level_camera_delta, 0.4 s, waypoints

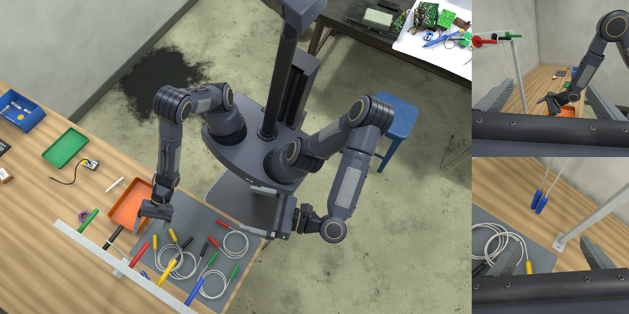R -266 1248 327, -32 61 -73, -90 -44 2, 89. L 71 891 306, -96 7 26, 27 11 96, 110. Base. Camera 1443, 4 89 46, 100 -4 0

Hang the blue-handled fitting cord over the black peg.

R507475544500505488521 L500500500500500500500
